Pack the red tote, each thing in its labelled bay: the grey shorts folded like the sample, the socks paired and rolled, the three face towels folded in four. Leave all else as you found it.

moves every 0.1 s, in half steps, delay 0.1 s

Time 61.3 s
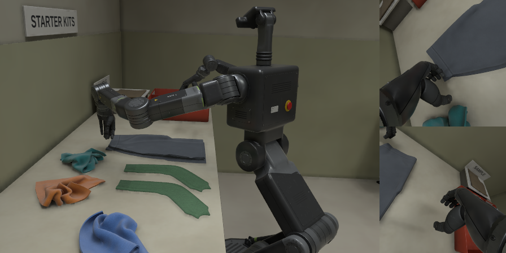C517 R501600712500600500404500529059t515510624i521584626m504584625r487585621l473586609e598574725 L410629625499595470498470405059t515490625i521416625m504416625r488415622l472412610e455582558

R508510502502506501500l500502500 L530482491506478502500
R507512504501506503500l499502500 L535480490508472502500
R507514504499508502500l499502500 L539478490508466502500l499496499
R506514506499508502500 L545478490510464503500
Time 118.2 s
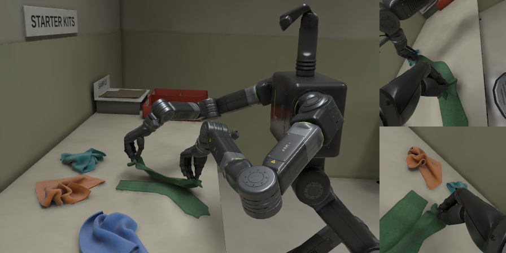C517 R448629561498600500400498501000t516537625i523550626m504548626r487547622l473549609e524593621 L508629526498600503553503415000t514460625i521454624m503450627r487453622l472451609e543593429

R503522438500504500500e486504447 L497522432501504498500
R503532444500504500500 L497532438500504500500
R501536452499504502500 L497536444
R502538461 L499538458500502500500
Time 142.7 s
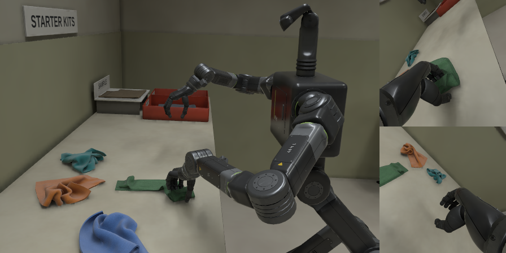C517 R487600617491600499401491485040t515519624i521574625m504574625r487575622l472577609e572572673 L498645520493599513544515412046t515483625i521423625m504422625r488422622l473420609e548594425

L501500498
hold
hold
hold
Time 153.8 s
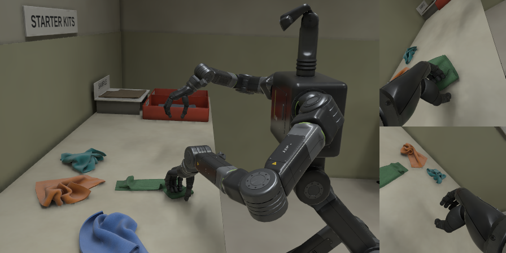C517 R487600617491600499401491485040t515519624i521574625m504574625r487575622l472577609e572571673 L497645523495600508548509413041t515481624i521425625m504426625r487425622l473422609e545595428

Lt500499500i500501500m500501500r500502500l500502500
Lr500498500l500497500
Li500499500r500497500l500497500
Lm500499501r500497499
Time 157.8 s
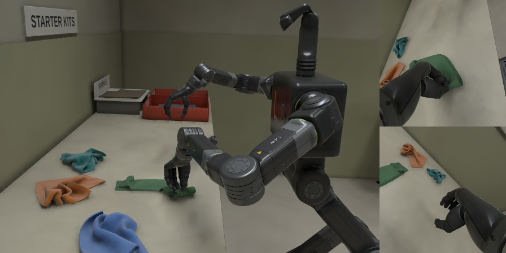C517 R487600617491600499401491485040t515519624i521574625m504574625r487575622l472577609e572571673 L497640524511598483551480416000t516463625i522448626m504449626r487453621l473451609e534591438

L496486507472490482500
L495488509473490481500
L495490509473490481500
L492492510473488481500
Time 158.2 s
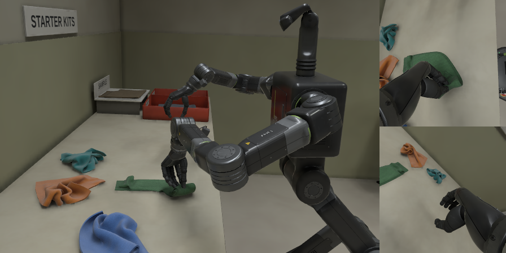C517 R487600617491600499401491485040t515519624i521574625m504574625r487575622l472577609e572571673 L496638525522592469552462424000t516463625i522448626m504449626r487453621l473451609e526587448

L492496510474488483500
L492500510475488481500
L490502511476486482500
L489506515477484480500
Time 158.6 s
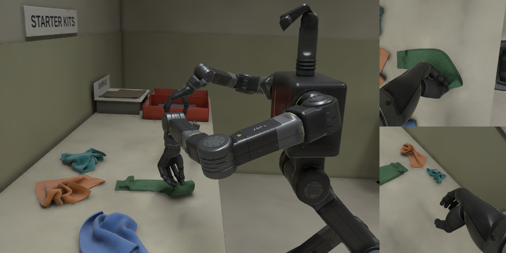C517 R487600617491600499401491485040t515519624i521574625m504574625r487575622l472577609e572572673 L495637526536582456552443436000t515463625i522448626m504449626r487453621l473451609e520584459

L486510517477482480500
L486512517479484481500
L487512515482486484500
L489514513485488487500
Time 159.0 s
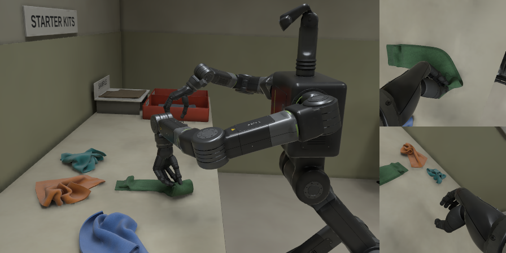C517 R487600617491600499401491485040t515519624i521574625m504574625r487575622l472577609e572572673 L493639530554567449549426453000t515463625i522449626m504449626r487453621l473451609e517584473

L491514510489490490500
L494512506492492493500
L494508504496494494500
L497504503
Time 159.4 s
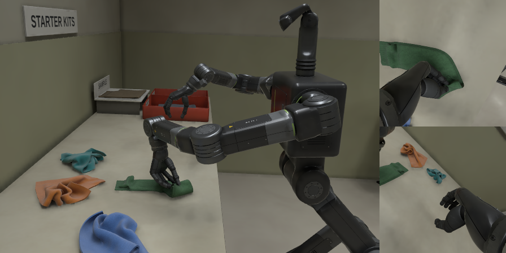C517 R487600617491600499401491485040t515519624i521574625m504574625r487575622l472577609e572572673 L491641532562560449546420462000t515463625i522449626m504449625r487453621l473451609e516584482

hold
L503500499
hold
hold
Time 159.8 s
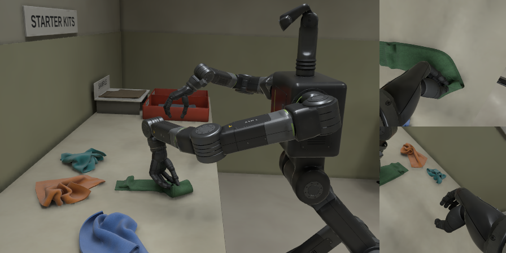C517 R487600617491600499401491485040t515519624i521574625m504574625r487575622l472577609e572572673 L491642532563559449545419463000t515463625i522449626m504449625r487453621l473451609e516584484

hold
L496498501500498500500
L492498506499496502500
L486498510503492503500
L484498510504492506500
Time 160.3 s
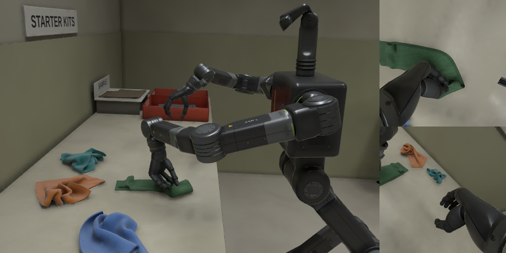C517 R487600617491600499401491485040t515519624i521574625m504574625r487575622l472577609e572572673 L490642533563559449546419463000t515463625i522449626m504449625r487453621l473451609e516584485

L482500509506492508500
L484500510507494511500
L489500507508496509500
L492500504506498508500
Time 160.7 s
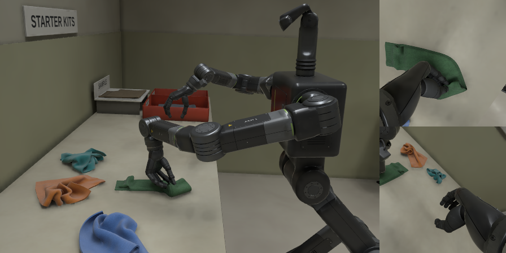C517 R487600617491600499401491485040t515519624i521574625m504574625r487575622l472577609e572572673 L487642535563562454551422463000t515463625i522449626m504449625r487453621l473451609e516584486

L497500501504500506500
hold
L503498499
hold
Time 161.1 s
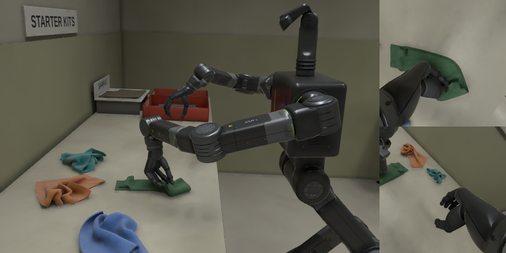C517 R487600617491600499401491485040t515519624i521574625m504574625r487575622l472577609e572572673 L485643536561567457555426461000t515463625i522449626m504449625r487453621l473451609e516584485

hold
L501498498504500506500t501484494i498507497m500502498r500498501l499498500
L501496496508500513500t500497498i499496500m500493500r500492500l497491501e498496466
L501496496516500522500t500511499i499484500m500486500r499481502l498481501
L501494498519500527500t500517500i500481500m500484500r500480500l500480500
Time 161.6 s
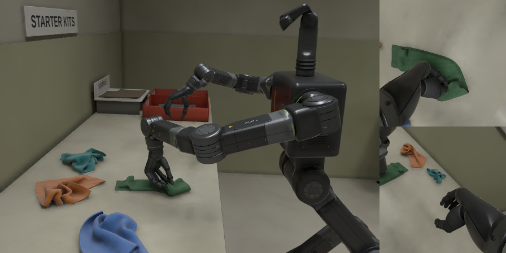C517 R487600617491600499401491485040t515519624i521574625m504574625r487575622l472577609e572572673 L485643536558570459557429459000t515462625i521447626m504447625r487450622l472448609e516584482

L500496500522500530500t500517500i500485499m500487500r501487500
L499496502522500530500t500509500i500492499m500491500r501492499l501492499
L500496500522500528500t500503500m500494500r500495499l501496499
L500496500522500528500m500496500
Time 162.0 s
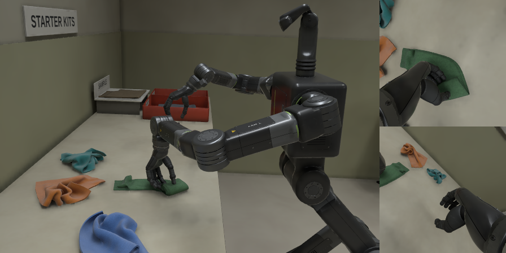C517 R487600617491600499401491485040t515519624i521574625m504574625r487575622l472577609e572572673 L484643537543585469569447451034t515479624i521429625m504430625r488431622l472428609e517585470

L501496498522500528500m500499500
L503496499520500528500t500499500
L503492499517500525500
L503490499516500522500
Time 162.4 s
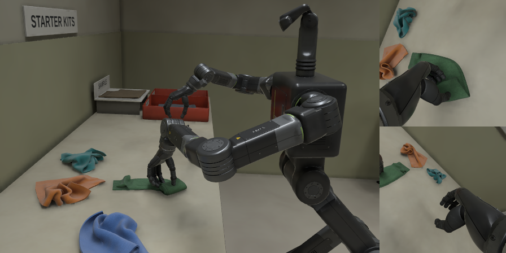C517 R487600617491600499401491485040t515519624i521574625m504574625r487575622l472577609e572572673 L483643537526595481577468445037t515479624i521427625m504427625r487427621l473426609e521588460

L501484498516500522500
L503480497517500520500
L506472496517500520500
L506468494515500520500
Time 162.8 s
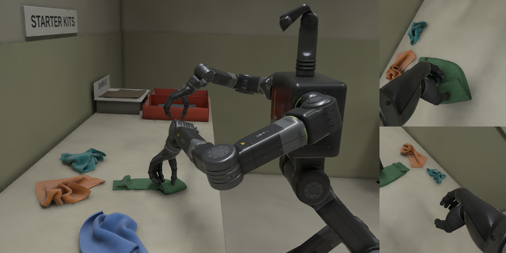C517 R487600617491600499401491485040t515519624i521574625m504574625r487575622l472577609e572572673 L483640538512599491580485443036t515479624i521427625m504427625r487427621l473426609e524590454

L506476496510500514500e509494478
hold
hold
hold
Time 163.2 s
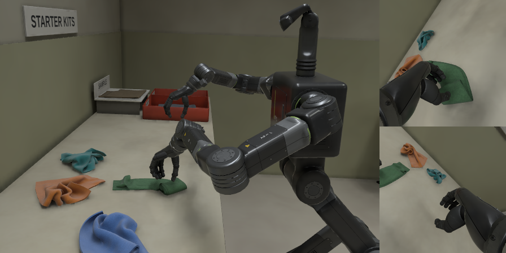C517 R487600617491600499401491485040t515519624i521574625m504574625r487575622l472577609e572572673 L483636538503600498581497442036t515479624i521427625m504427625r487427621l473426609e526589449

hold
L501496498
hold
hold
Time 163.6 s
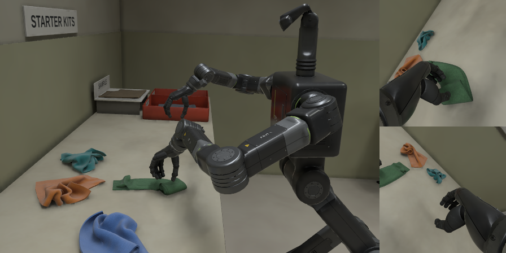C517 R487600617491600499401491485040t515519624i521574625m504574625r487575622l472577609e572572673 L483636538503600498581496442036t515479624i521427625m504427625r487427621l473426609e526589449

L506498496501500503500
L513498494503502503500
L521500488504506506500
L526502483506510508500
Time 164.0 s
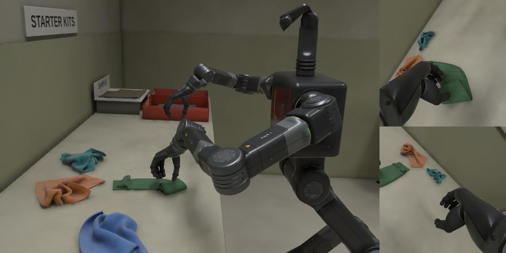C517 R487600617491600499401491485040t515519624i521574625m504574625r487575622l472577609e572572673 L484636537502600499581498441036t515479624i521427625m504427625r487427621l473426609e527589448

L532504479507514511500
L532506479509516511500
L530514480511512512500
L523522480511508512500
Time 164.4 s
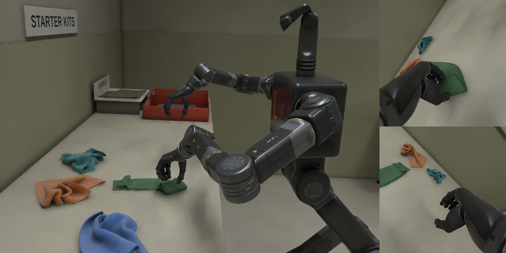C517 R487600617491600499401491485040t515519624i521574625m504574625r487575622l472577609e572572673 L489637534495600504575506434036t515479624i521427625m504427625r487427621l473426609e532591441

L518528485510504509500
L509530490506502506500
L504528495505500504500
L501522498
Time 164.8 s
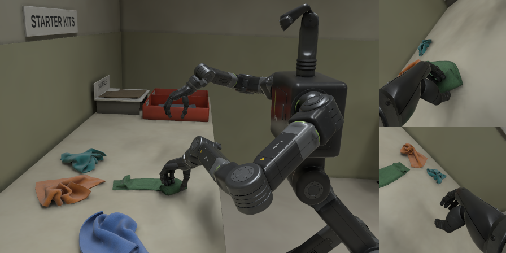C517 R487600617491600499401491485040t515519624i521574625m504574625r487575622l472577609e572572673 L492643532489599510573514433036t515479624i521427625m504427625r487427621l473426609e538595436

L501512498i500501500
hold
Lm500500501
L501504498500500500500
hold
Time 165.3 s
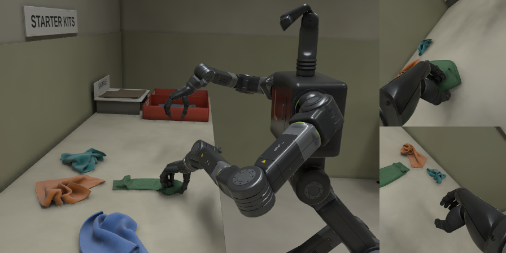C517 R487600617491600499401491485040t515519624i521574625m504574625r487575622l472577609e572572673 L492645532488599511573516433036t515479624i521428625m504427625r487427621l473426609e539597435

Li499500501
Lm500501500l500501500
Lt500495500i500505500m500505500r500504500l500506500
L501504498502500501500i500507500
L498504499501500503500t500495500i500507500m500505500r500504500l500505500
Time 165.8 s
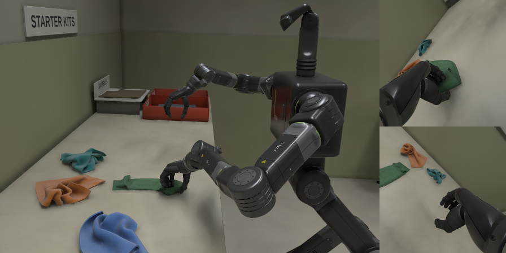C517 R487600617491600499401491485040t515519624i521574625m504574625r487575622l472577609e572572673 L491645532488599511573517433031t515476624i521430626m504430625r487429621l473429609e540597435

L497506501503500503500t500496500i500506500m500505500r500504500l500505500
L497504501503500503500t500496500i500508499m500505500r500504500l500505500
L497504501t500496500i500508499m500505500r500504500l500504500
L497504501503498503500t500496500i500507499m500505500r500504500l500504500
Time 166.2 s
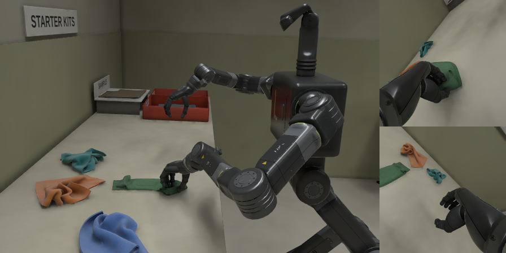C517 R487600617491600499401491485040t515519624i521574625m504574625r487575622l472577609e572572673 L491645533485598514572520434020t515471625i521436626m504436625r487434621l473435609e540598435

L497504501t500495500i500506500m500505500r500504500l500504500
L497504501t500494500i500506500m500505500r500504500l500504500
L496504501500500500500t500494499i500507499m500505500r500504500l500504500
L496504501t500493499i500508499m500505500r500504500l500504500
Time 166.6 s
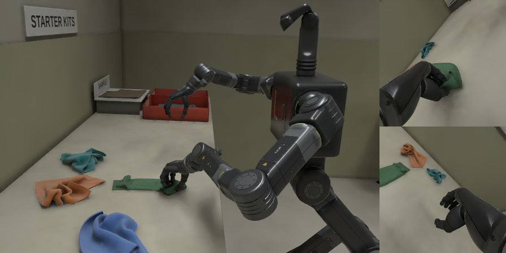C517 R487600617491600499401491485040t515519624i521574625m504574625r487575622l472577609e572572673 L490644534483597515572523435012t515468625i521441626m504440625r487439621l473440609e541599435

L496504501t500493499i500508499m500506500r500504500l500504500
Lt500498499i500505499m500506499r500505500l500504500
L498506499t500498499i500502499m500507499r500505500l500504500
Lm500507499r500505500l500504500
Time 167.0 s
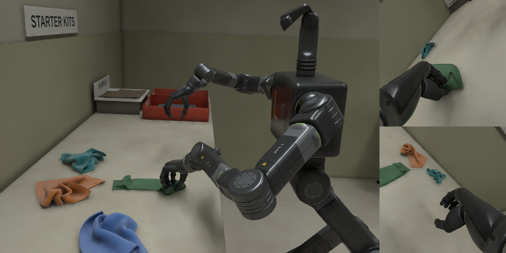C517 R487600617491600499401491485040t515519624i521574625m504574625r487575622l472577609e572572673 L489644535483597515572523434009t515469625i521446626m504445626r487444622l473445609e540599436

Lt500493499i500505499m501502499r500507500l500505500
Lt500487497i499507498m501502498r500506500
L501506496t501481495i499510497m501504498
Lt501481494i499511496m500505498r501503499
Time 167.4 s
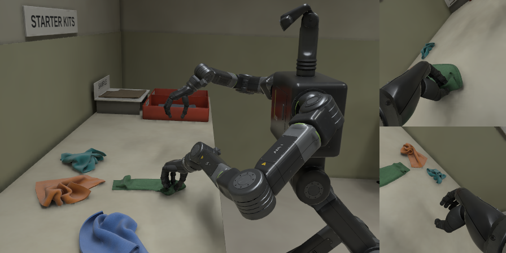C517 R487600617491600499401491485040t515519624i521574625m504574625r487575622l472577609e572572673 L489644535482597515572523434007t516468625i521446626m504446626r487450622l472450609e540599436

hold
Lt501482494
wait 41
L503504497497500495500
L505500497494498492500
L506494500491498489500
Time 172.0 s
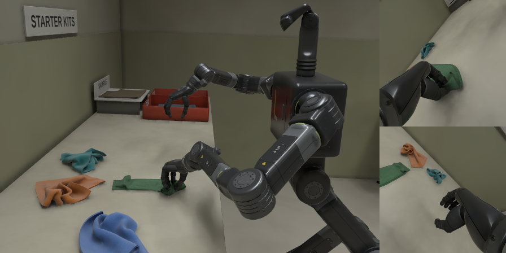C517 R487600617491600499401491485040t515519624i521574625m504574625r487575622l472577609e572572673 L489644535483597515572523434005t516466625i522447626m504446626r487451622l473451609e540599436

L508490502490496486500
L508486502487496483500
L510480503483496480500m501505498
L507478504480496479500e457464534
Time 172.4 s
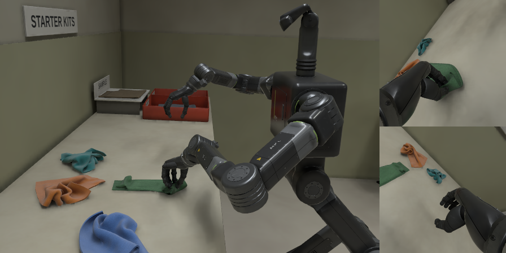C517 R487600617491600499401491485040t515519624i521574625m504574625r487575622l472577609e572572673 L490642535493599507575510435005t516466625i522447626m504446626r487452622l473451609e536596439

L504478506478496476500
L500478506477492474500
L498478508478490472500
L495478509480488472500
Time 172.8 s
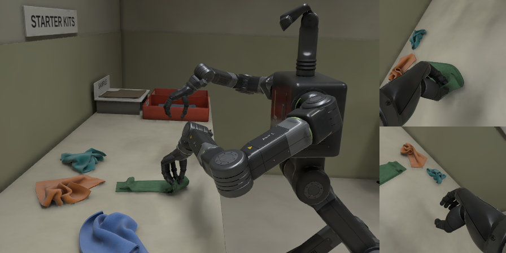C517 R487600617491600499401491485040t515519624i521574625m504574625r487575622l472577609e572571673 L492638536509599493578488438004t515466625i522447626m505447626r488452622l473451609e528590446

L493480508480488472500
L493482508480488472500
L490484511480488472500
L488490511480488472500
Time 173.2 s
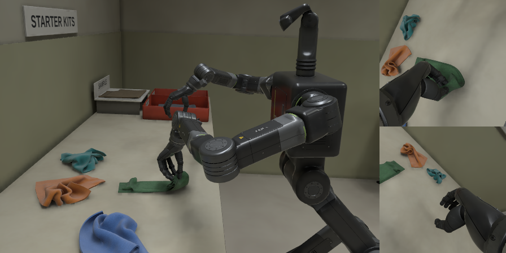C517 R487600617491600499401491485040t515519624i521574625m504574625r487575622l472577609e572572673 L491635537528594481578466447004t515466625i522447626m505447626r488452622l473451609e521585456

L486494510481486473500
L484498510483484474500
L482500511486482472500
L477504512488480473500
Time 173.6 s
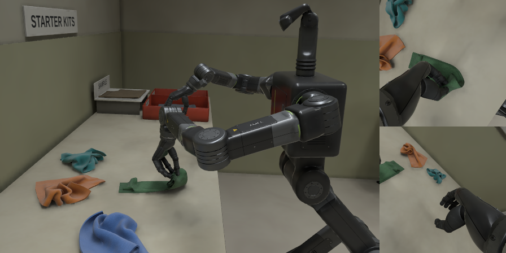C517 R487600617491600499401491485040t515519624i521574625m504574625r487575622l472577609e572572673 L488634539547585475574447460004t515466625i522447626m505447626r488452622l473451609e517582468

L471508512487478475500
L469512511488480477500
L470514509491482482500
L473514504494486487500
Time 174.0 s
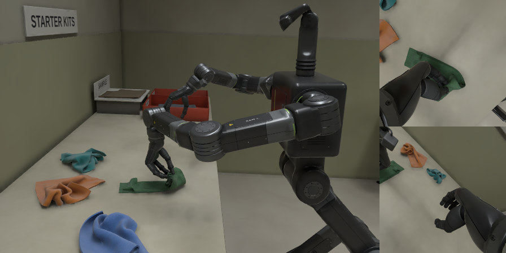C517 R487600617491600499401491485040t515519624i521574625m504574625r487575622l472577609e572572673 L484636542564573476568432474004t515466625i522448626m505447626r488452622l473451609e515581481

L478516503496488492500
L483514501497492495500e501492536
L487514500499494496500e499490529
L489508501499496497500e498488525
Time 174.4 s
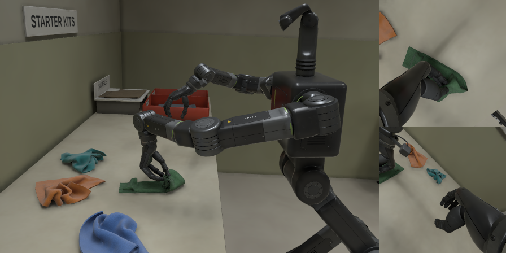C517 R487600617491600499401491485040t515519624i521574625m504574625r487575622l472577609e572572673 L479639543570568479565427481004t515466625i522448626m505447626r488452622l473451609e515581490

L494506500499496497500e500492521
L496500499
hold
hold
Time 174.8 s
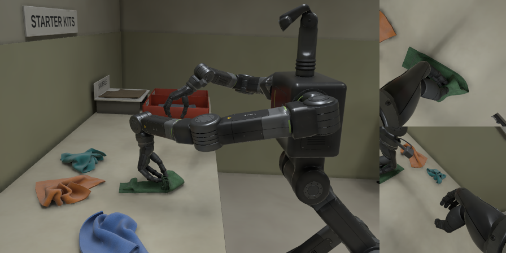C517 R487600617491600499401491485040t515519624i521574625m504574625r487575622l472577609e572572673 L478640543572567480564426483004t515466625i522448626m505447626r488452622l473451609e515579493

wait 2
L496500499500498500500
L492500499502496501500
L486502498501492503500
L484502497501490504500
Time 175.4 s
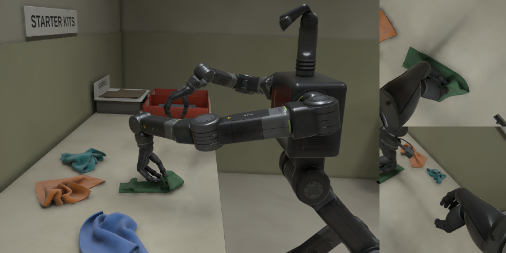C517 R487600617491600499401491485040t515519624i521574625m504574625r487575622l472577609e572572673 L477640543572567480565426483004t515466625i522448626m505447626r488452622l473451609e515579494

L482504496501490504500
L482504496503490505500
L484504497502492507500
L488502498500494506500
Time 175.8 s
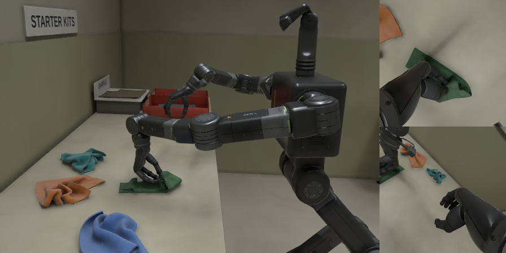C517 R487600617491600499401491485040t515519624i521574625m504574625r487575622l472577609e572572673 L473641543571569486568427487004t514466625i522448626m505447626r488452622l473451609e515579496

L492500498501496504500
hold
hold
hold
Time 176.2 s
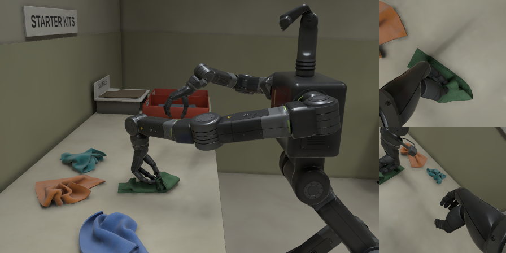C517 R487600617491600499401491485040t515519624i521574625m504574625r487575622l472577609e572572673 L471642543570571489570430489003t514465625i522448626m505447626r488452622l473451609e515579496

L503498499501500504500
L503498499503500511500t502490497i499503499m500499499r499494501l498494501
L501496496503500522500t501504499i500486501m499489499r499487501l498486502
L500494494504500527500t501513500i499481500m500486500r499477500l499480501
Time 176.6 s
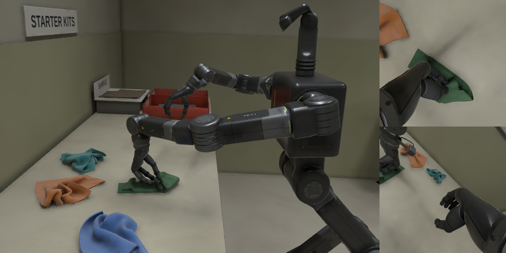C517 R487600617491600499401491485040t515519624i521574625m504574625r487575622l472577609e572572673 L471642543566574489573433488005t515465625i522446626m504445626r487449622l472447610e515579493

L497494495505500531500t500516500i499483499m500483499r500482500l501481499
L497496497507500532500i499489498m500489500r501491499
L499496497507500532500t500504500i500496499r501495499l501493499e500496448
L499496496507500532500
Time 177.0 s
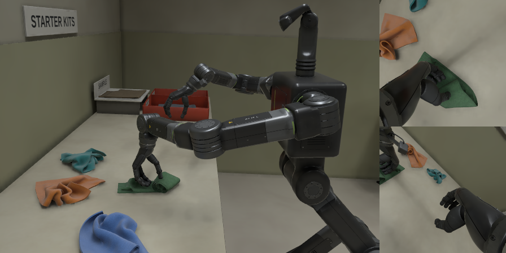C517 R487600617491600499401491485040t515519624i521574625m504574625r487575622l472577609e572572673 L470642543550586492585450486038t515480624i521427625m504427625r487429622l472426609e515580481

L499494496505500531500r500497500
L502494494505500531500
L504490495505500529500
L504486495507500532500
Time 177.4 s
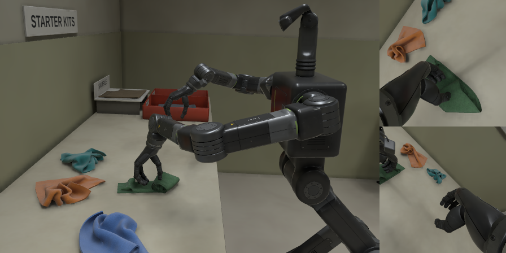C517 R487600617491600499401491485040t515519624i521574625m504574625r487575622l472577609e572572673 L469641542531595494594468485038t515480624i521427625m504426625r487426621l472424609e515579473

L506480496507500532500
L509474497507500532500
L511466497505500529500
L513462498505500529500
